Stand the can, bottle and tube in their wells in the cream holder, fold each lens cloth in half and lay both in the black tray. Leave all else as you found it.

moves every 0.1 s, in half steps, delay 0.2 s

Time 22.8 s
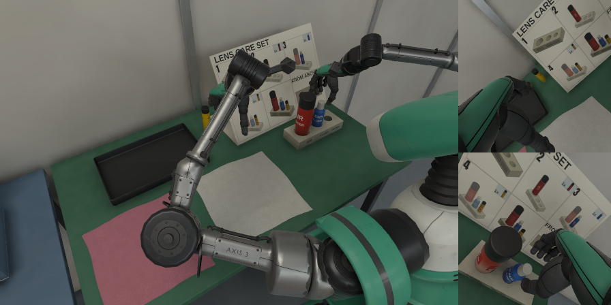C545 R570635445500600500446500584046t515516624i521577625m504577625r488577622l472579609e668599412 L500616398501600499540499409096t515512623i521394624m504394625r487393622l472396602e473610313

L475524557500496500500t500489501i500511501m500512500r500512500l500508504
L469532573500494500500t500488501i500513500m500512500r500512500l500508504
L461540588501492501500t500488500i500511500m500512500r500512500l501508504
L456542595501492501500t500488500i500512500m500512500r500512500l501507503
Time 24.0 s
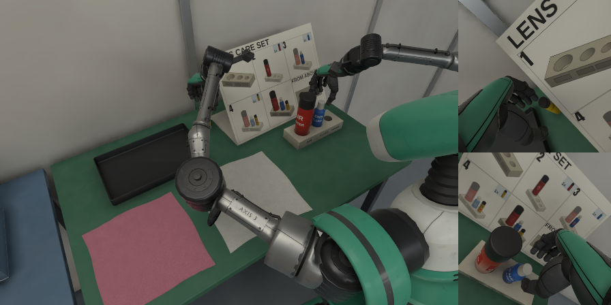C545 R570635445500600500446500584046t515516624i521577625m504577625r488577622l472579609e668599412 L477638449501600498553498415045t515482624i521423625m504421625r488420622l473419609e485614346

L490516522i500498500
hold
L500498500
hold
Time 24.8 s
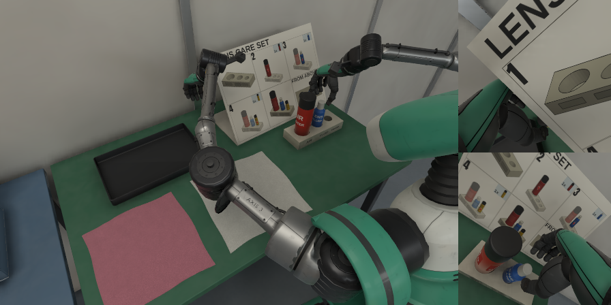C545 R570635445500600500446500584046t515516624i521577625m504577625r488577622l472579609e668599412 L476642453500600500553500415049t515485624i521421625m504421625r488421622l472419609e489616350

L499550499t500495500i500503500m500502500r500501500l500501500e491516490
L500544500t501487497i500508499m500505499l500501500
L499534499t500501500i500501500m499500500
Lt500493499i500504500m500503500
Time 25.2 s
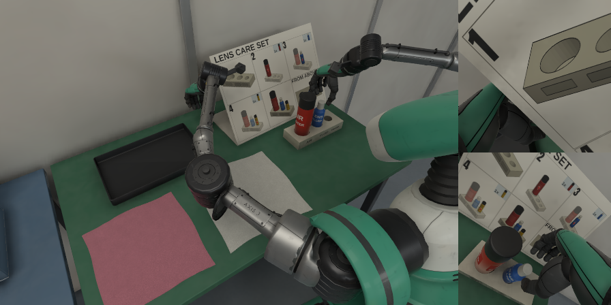C545 R570635445500600500446500584046t515516624i521577625m504577625r488577622l472579609e668599412 L475652452500600500554500416038t515478624i521426625m504424625r488424622l472422609e486619348

L501504499t499507502i500497501m500500501
Lt500504501
hold
hold
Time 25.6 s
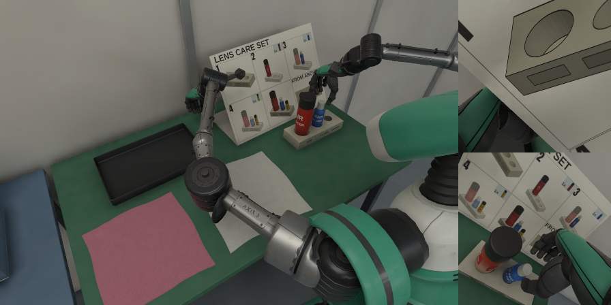C545 R570635445500600500446500584046t515516624i521577625m504577625r488577622l472579609e668599412 L475654452500600501553501416036t515478624i521427625m504426625r488425622l472423609e486621347

hold
Lt500495500i500506500m500505500r500505500l500505500
hold
Lt500495500i500506500m500505500r500505500l500505500
Lt500495500i500506500m500505500r500505500l500505500
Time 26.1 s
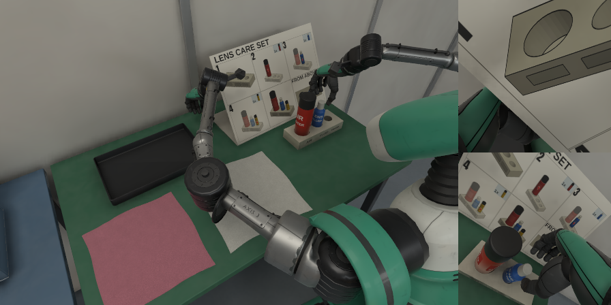C545 R570635445500600500446500584046t515516624i521577625m504577625r488577622l472579609e668599412 L475654452500600501554500416030t515476625i521431626m504430625r488429622l472427609e486621347

Lt500496500i500506500m500505500r500505500l500505500
Lt500496500i500506500m500505500r500505500l500505500
Lt499500500m500505500r500505500l500505500
Li500501500m500505500r500505500l500505500
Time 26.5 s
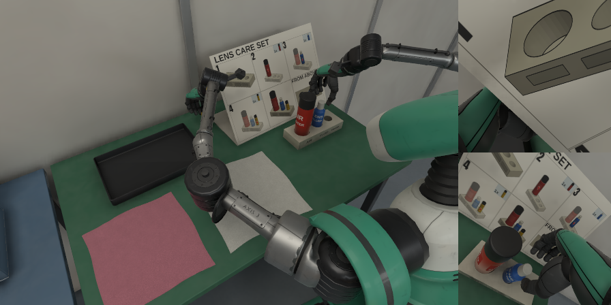C545 R570635445500600500446500584046t515516624i521577625m504577625r488577622l472579609e668599412 L475654452500600501554500416022t515473625i521436626m504435626r488435622l472433609e486621347

Lt500500499i500500499m500506499r500505500l500505500
Lt501490498i500505499m500501499r500506500l500506500
Lt502482495i499509497m500501498r500505500
Lt501485497i500507498m500500499
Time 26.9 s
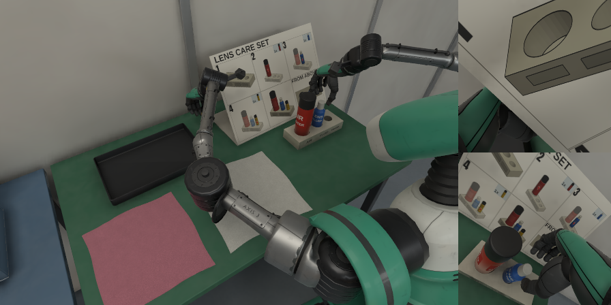C545 R570635445500600500446500584046t515516624i521577625m504577625r488577622l472579609e668599412 L475654452500600501554500416021t515474624i521438626m504438626r488441622l472440609e486621347

R501494499 L497486497500498500500t501486496i499509497m500503498
R501486499 L495462494t501486496i500510497m500505498
R507478499500502500500 L492432485501500501500
R517476498 L490410474501506501500t501485496i499511497
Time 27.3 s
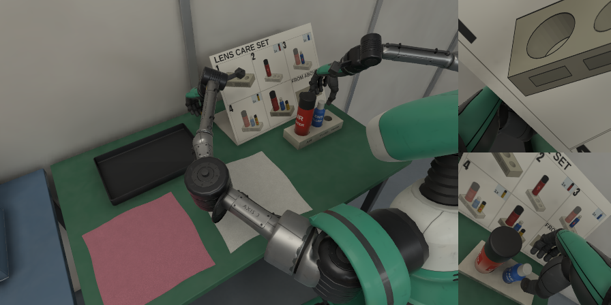C545 R571634445500600500446500584046t515516624i521577625m504577625r488577622l472579609e668599412 L475651452500600500554500416019t515471624i521437626m504436625r488443622l472441609e486620347

R530480497 L494402460500510500500
R540486497500502500500 L507400448499512499500e482462465
R546492497500504500500 L528408438500512500500t501484496
R551496497500506500500 L545418430499510501500t502482495i500513496m501505498
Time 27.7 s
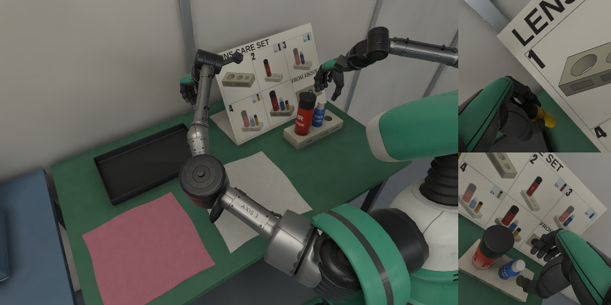C545 R576630445500600500447500585046t515516624i521577625m504577625r488577622l472579609e672599411 L474633445500600501549501413019t515472624i521437626m503437625r488443622l472441609e484613343

R553498496500506500500 L566430436497510500500t502480494m501506498
R554502495500508500500e541506480 L586440453499510499500
R554504497 L602450473499510499500
R554504497500506500500 L612460494499512499500t502481494i499513495
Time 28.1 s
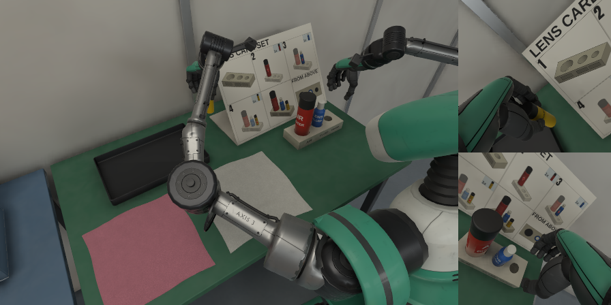C545 R586630444500600501451500587046t515516624i521577625m504577625r488577622l472579609e680601407 L486618432499600501543501410019t515471624i522437626m504436625r488443622l472441609e480609336

R554506497499506499500 L617472511497514500500e529476536
R554506497 L616476522499514499500e537474545
R554504497499504499500 L615478527500514500500e544472549
R555504496500504500500 L613480528500512500500
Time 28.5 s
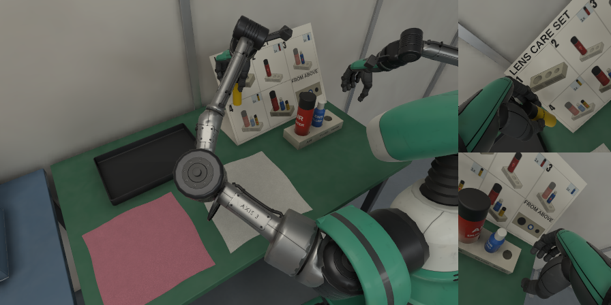C545 R598631444500600500454500589046t515516624i521577625m504577625r488577622l472579609e689604403 L512611434500600501534501406019t515471624i522438625m504437625r488443622l472441609e486603342

R555502496500504500500 L614482529500512500500
R555504496500504500500 L616482528500512500500
R553504496500504500500 L614482529500510500500
R553504496500504500500 L614480529500510500500e573472542
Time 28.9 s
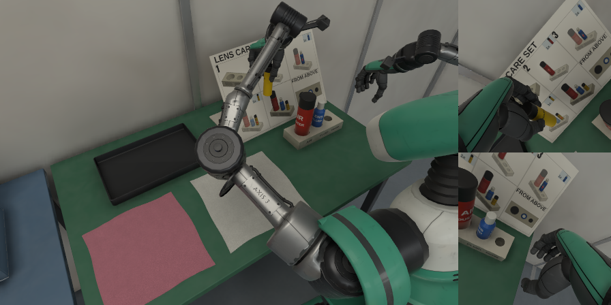C545 R608632443500600500457500590046t515516624i521577625m504577625r488577622l472579609e697609397 L532608439499600500527500404019t515471624i522438625m504437625r488443622l472441609e497599353

R554504497499504499500 L612482529501510499500
R555504496499506499500 L613480528501512499500
R553504496 L613484528500512500500
R553504496500504500500 L614486529500514500500e595478528
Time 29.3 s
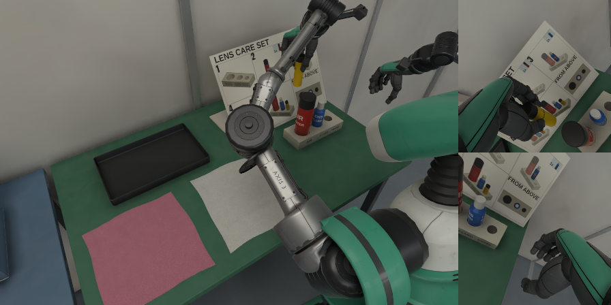C545 R619633443500600500460500592046t515516624i521577625m504577625r488577622l472579609e703614390 L555604446500600500519500402019t515471624i522438625m504437625r488443622l472441609e512594362

R551504497500504500500 L609504529501514501500e584478516
R546504497500504500500 L601530526503514500500e565478507
R538502498500504500500 L575564519503514500500e530492503
R533502498 L542594511501512499500e490518506
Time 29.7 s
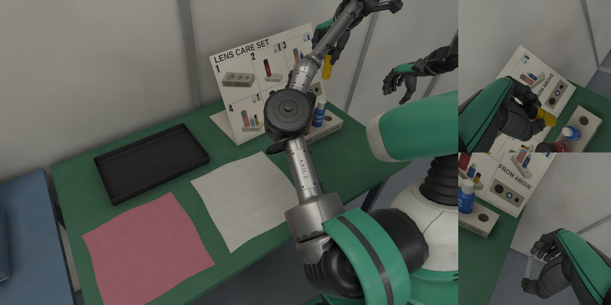C545 R629634442500600500462500593046t515516624i521577625m504577625r488577622l472579609e709618383 L577605451499600500510500400019t515471624i522438625m504437625r488443622l472441609e530590366

R527502497499502499500 L514612506500510497500e463538509
R520500498 L501618504500510497500t503481494i498514495e455552513
R516500499500502500500 L499610501500510500500
R513500499 L500598497500510500500
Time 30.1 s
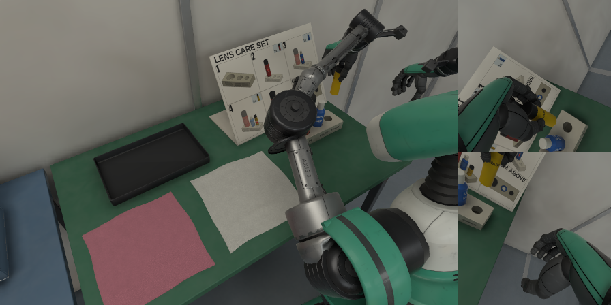C545 R635634442500600500464500593046t515516624i521577625m504577625r488577622l472579609e711621380 L583626453500600500502500400019t515471624i522438625m504437625r488443622l472441609e526596368

R510500499 L500572497500508500500
R509500498 L500550497
R506500498 L499528499500502500500
hold
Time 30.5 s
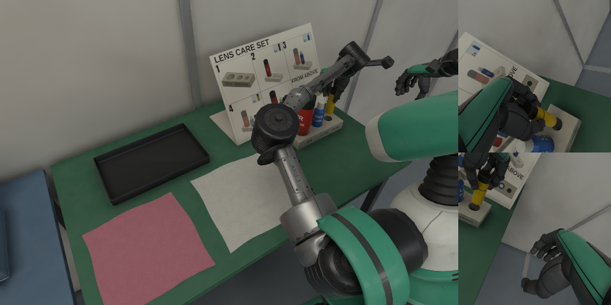C545 R637635442500600500464500593046t515516624i521577625m504577625r488577622l472579609e712622378 L583642453500600500497500400019t515471624i521438625m504437625r488443622l472441609e521604369

L500502500
hold
hold
hold
L500502494
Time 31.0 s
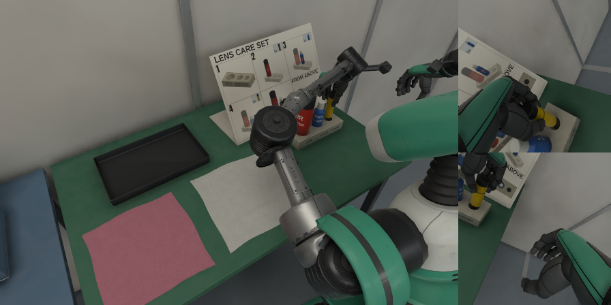C545 R637635442500600500464500593046t515516624i521577625m504577625r488577622l472579609e712622378 L583644453500600500496500400019t515471624i521438625m504437625r488443622l472441609e521604370

L500504492
L499506493
L499508496
L499512499
L500512500
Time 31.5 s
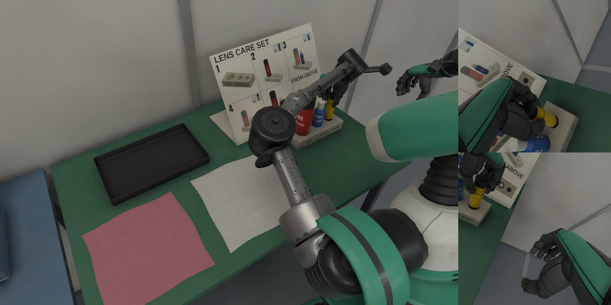C545 R637635442500600500464500593046t515516624i521577625m504577625r488577622l472579609e712622378 L583645452500600500496500400019t515471624i521438625m504437625r488443622l472441609e520605369

L500512500
L501510499
L500510500
L500510500
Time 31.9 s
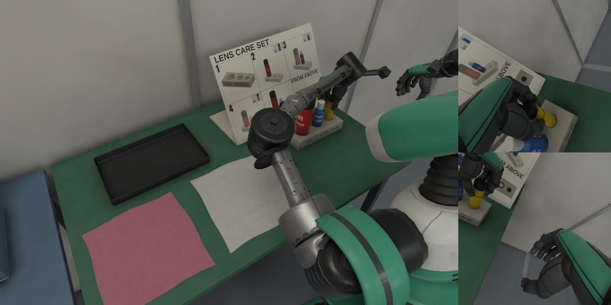C545 R637635442500600500464500593046t515516624i521577625m504577625r488577622l472579609e712622378 L583647452500600500496500400019t515471624i521438625m504437625r488443622l472441609e519606370

L500512500
L499512499
L499512499
L500512500
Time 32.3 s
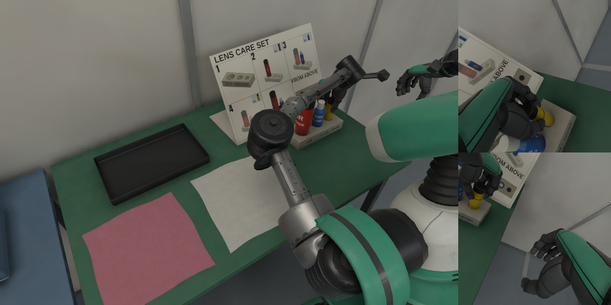C545 R637635442500600500464500593046t515516624i521577625m504577625r488577622l472579609e712622378 L583650452500600500496500400019t515471624i521438625m504437625r488443622l472441609e519607370

L500510500
L500506500
L500504500
L500504500
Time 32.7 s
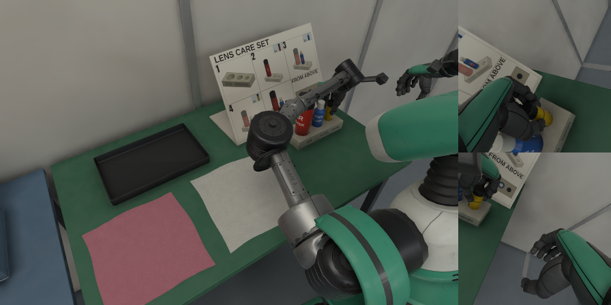C545 R637635442500600500464500593046t515516624i521577625m504577625r488577622l472579609e712622378 L583652452500600500497500400019t515471624i521438625m504437625r488443622l472441609e519608370

L500506500
Lt501481494m500504498
L500500500
hold
hold
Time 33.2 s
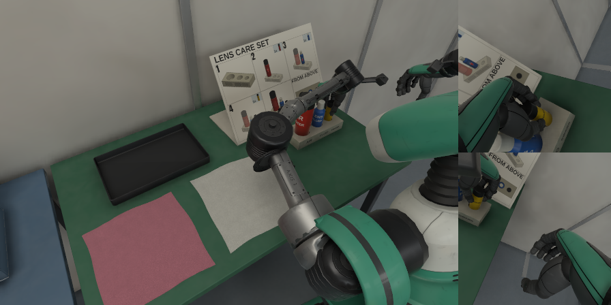C545 R637635442500600500464500593046t515516624i521577625m504577625r488577622l472579609e712622378 L583652452500600500497500400019t515472624i521438625m504437625r488443622l472441609e519608370

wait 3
Lt501484495i500512496m501504499
Lt500493499i500505499m500502500
Lt500501500i500499500m500499500
Lt500501500r500499500l500499500
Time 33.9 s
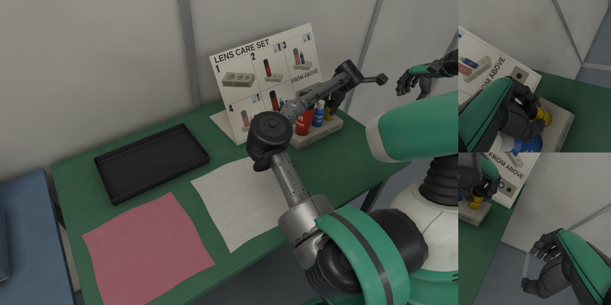C545 R637635442500600500464500593046t515516624i521577625m504577625r488577622l472579609e712622378 L583652452500600500497500400019t515472624i521438625m504437625r488443622l472441609e519608370

Lt500501500i500498500m500498500r500497500l500497500
Lt500502500i500498500m500497500r500496500l500496500
Lt500504500i500495500m500495500r500494500l500494500
Lt500507500i500492500m500493500r500488500l501490500
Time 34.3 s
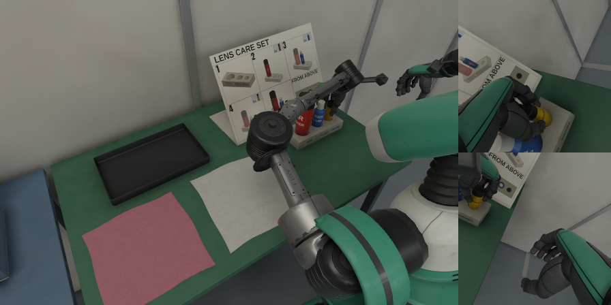C545 R637635442500600500464500593046t515516624i521577625m504577625r488577622l472579609e712622378 L583652452500600500497500400024t515474625i521435626m504435625r488441622l472439609e519608370

Lt500504500r500488500l500490500
Lm500496500r500490500l500490500
hold
hold
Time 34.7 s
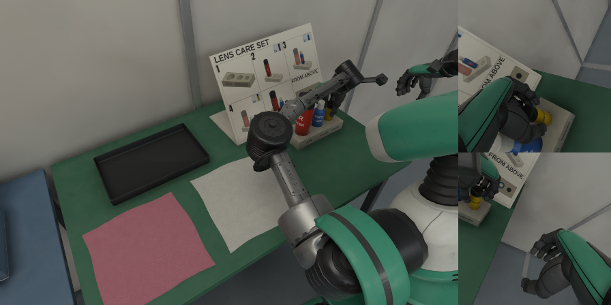C545 R637635442500600500464500593046t515516624i521577625m504577625r488577622l472579609e712622378 L583652452500600500497500400036t514480625i521428626m504428625r488430622l473429609e519608370

hold
L500484500
L499466499
L500442497
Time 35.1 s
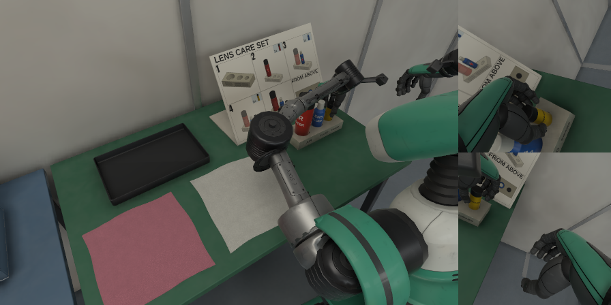C545 R637635442500600500464500593046t515516624i521577625m504577625r488577622l472579609e712622378 L583652452500600500497500400037t514480625i521428626m504427625r488426622l472425609e519608370

L501426499
L500412500
L501406499e522456494
L501410499
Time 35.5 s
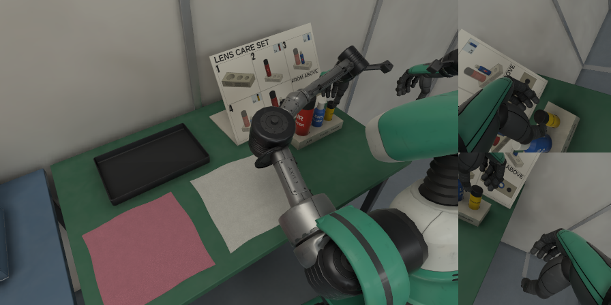C545 R637635442500600500464500593046t515516624i521577625m504577625r488577622l472579609e712622378 L583638452500600500496500400037t514480625i521427626m504427625r488426622l472425609e521603369

L500418500
L500436500
L500452500e516476494
L499472499e509476492
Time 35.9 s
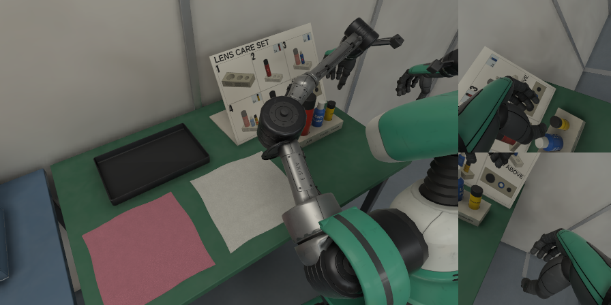C545 R637635442500600500464500593046t515516624i521577625m504577625r488577622l472579609e712622378 L583620452500600500496500400037t514480625i521427626m504427625r488426622l472425609e525596368

Le502484493
L500498500501498499500
hold
hold
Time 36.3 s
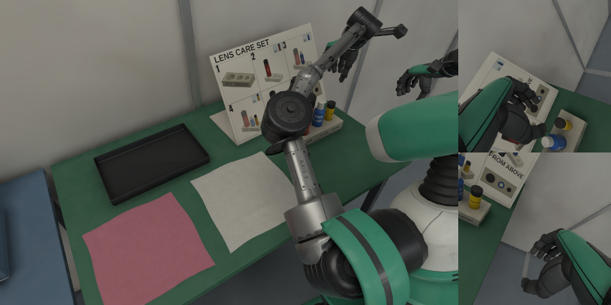C545 R637634442500600500464500593046t515516624i521577625m504577625r488577622l472579609e712622378 L583618452500600500497500400037t514480625i521427626m504427625r488426622l472425609e526593367

B500502501
B498508502
B495518505
B492530509
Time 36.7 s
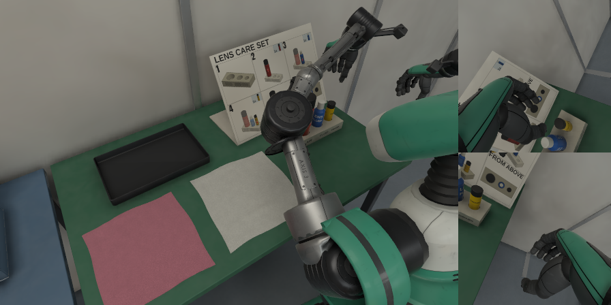C545 R636635442500600500464500593046t515516624i521577625m504577625r488577622l472579609e711622377 L582618452500600500497500400037t514480625i521427626m504427625r488426622l472425609e525593366

B490540513
B487549515
L495498497500500500500 B485555517
B484560518
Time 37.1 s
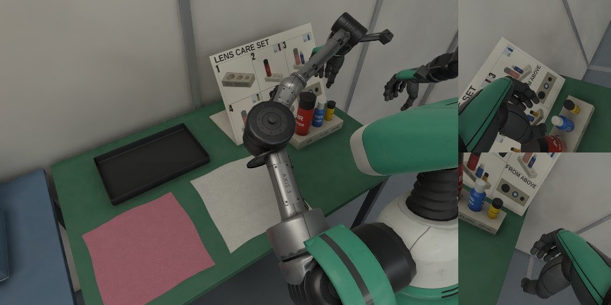C545 R619635433500600500461500592046t515516624i521577625m504577625r488577622l472579609e696622371 L565618441500600500501500400037t514480625i521427626m504427625r488426622l472425609e511593354

B483563519
B483564519
L499500499 B483562519
B485558518
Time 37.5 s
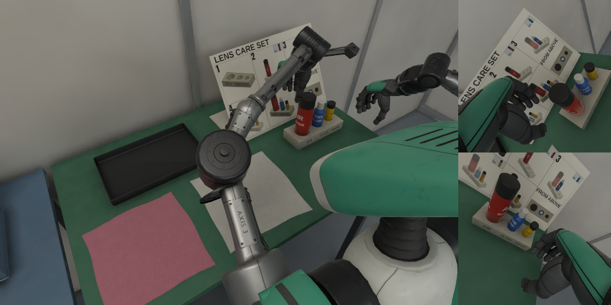C545 R593635417500600500456500590046t515516624i521577625m504577625r488577622l472579609e673622359 L537618422500600500506500400037t514480625i521427626m504427625r488426622l472425609e489593333

B486552516
B488544514
B491535511
B494524508
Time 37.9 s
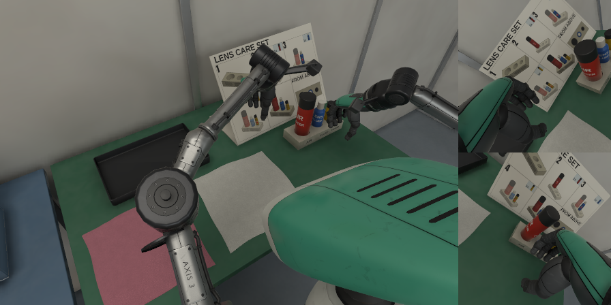C545 R568634401500600500452500588046t515516624i521577625m504577625r488577622l472579609e653622349 L512618403500600500511500401037t514480625i521427626m504427625r488426622l472425609e470593314

B497512504
hold
hold
hold
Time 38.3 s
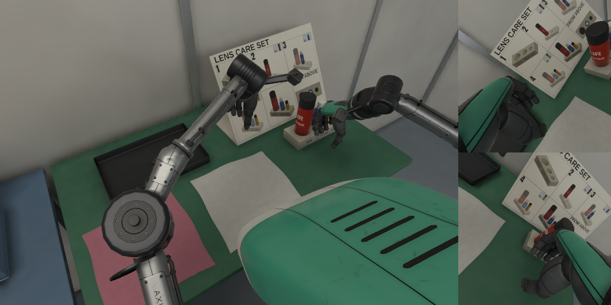C545 R563634398500600500451500587046t515516624i521577625m504577625r488577622l472579609e647622345 L508618400500600500512500401037t514480625i521427626m504427625r488426622l472425609e465593308

hold
L497498497
Lt501501500i500497500m500502499
Lt500510502i498488502m501513492r500509496l501503500
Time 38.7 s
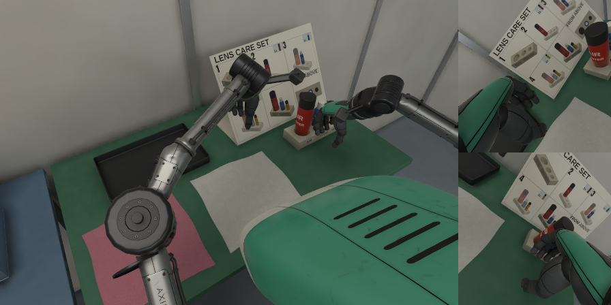C545 R563635398500600500451500587046t515516624i521577625m504577625r488577622l472579609e647622345 L508618400500600500512500401037t514480625i521427626m504427625r488426622l472425609e465593308

Lt500521501i496479501m502527473r501526482l504518494
Lt500528499i495473498m502527462r502533461l506532478
Lt501524497i496478496m502514463r502523453l506533457
Lm501502477r501508463l503518458
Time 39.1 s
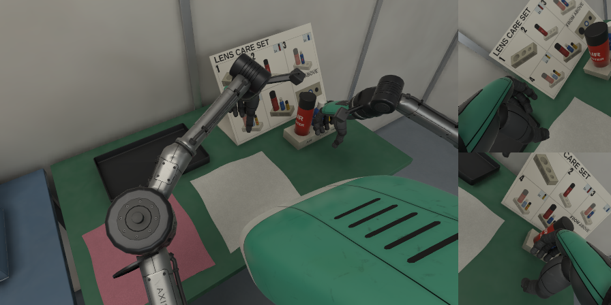C545 R564635398500600500451500587046t515516624i521577625m504577625r488577622l472579609e647622345 L508618400500600500512500401058t515503625i517403626m506455593r489457594l477451596e465593308

Lt500506498m500501490
Lm500501494
Ll500499497
Ll500500498
